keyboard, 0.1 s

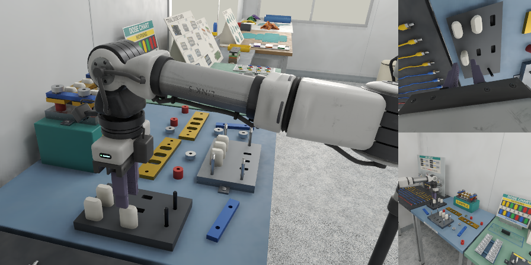R -110 342 452, 0 100 0, 25 0 97, 28. Base. Camera 429, 2 44 90, 100 -4 0

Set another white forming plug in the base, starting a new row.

> f3
